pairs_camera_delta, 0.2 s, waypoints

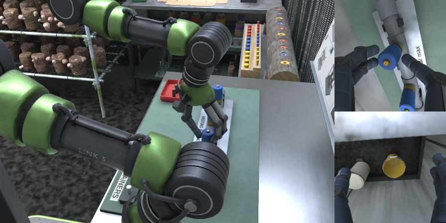R -20 261 548, 4 81 58, 98 9 -19, 126, tips 0 -75 146, 12 74 147, -12 74 147. L 98 55 778, 28 88 38, -72 -7 69, 36, tips 0 27 146, 12 -25 147, -12 -26 147. Base. Camera 617, -4 -81 -58

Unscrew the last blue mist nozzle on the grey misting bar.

R: position x=+0 y=+0 z=+0 rotation rx=-0.1 ry=+0.0 rz=+0.0 | L: position x=+0 y=+0 z=+0 rotation rx=+2.1 ry=+30.8 rz=+22.2 grip=-1 thumb thumb_x=+0 thumb_y=-1 thumb_z=+0 index index_x=+0 index_y=+0 index_z=+0 middle middle_x=+0 middle_y=+0 middle_z=+0 | base forward=+0 left=+0 turn_left=+0.0
